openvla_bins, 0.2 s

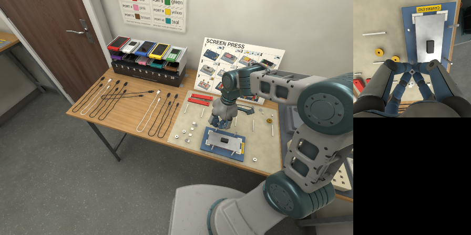R 202 28 739, 0 60 80, -93 29 -22, 10, tips 0 -14 157, 14 0 157, 0 15 157, -15 0 157. Base. Camera 692, 0 -60 -80

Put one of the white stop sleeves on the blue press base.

128 131 132 128 128 128 0 128 128 128 128 128 128 128 128 128 128 128 128 128 128 128
